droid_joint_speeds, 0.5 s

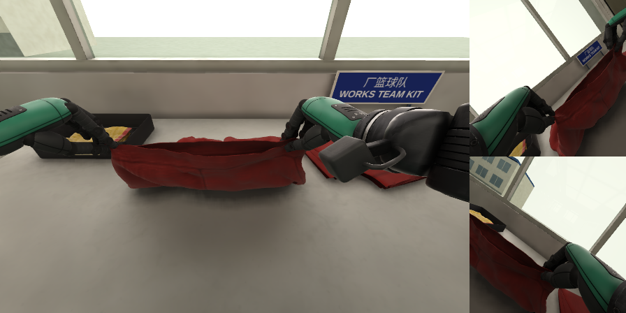R joints 125 72 -93 144 -139 57 -103, 505 -103 998, 51 24 -83, 81 20 55, 0, tips 16 43 125, 22 55 127, 5 51 127, -13 47 122, -28 49 109. L joints 63 112 -39 139 84 -12 25, 495 231 1001, 52 -30 -80, -71 37 -60, 0, tips 15 -42 124, 22 -53 127, 2 -47 125, -12 -47 122, -28 -49 109. Torso joints 131. Base. Head 0 20. Camera 219 0 1178, 81 0 -59, 0 -100 0

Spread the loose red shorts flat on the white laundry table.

[0.00, 0.00, 0.00, 0.00, 0.00, 0.00, 0.00, 1.00, 0.000, 0.000, 0.000, 0.000, 0.000, 0.000, 0.000, 0.000, 0.000, 0.000, 0.000, 0.000, 0.000, 0.000, 0.000, 0.00, 0.00, 0.02, 0.01, 0.02, -0.02, -0.01, 1.00, 0.000, 0.000, 0.000, 0.000, 0.000, 0.000, 0.000, 0.000, 0.000, 0.000, 0.000, 0.000, 0.000, 0.000, 0.000, 0.000, 0.000, 0.000, 0.000, 0.00, 0.00]
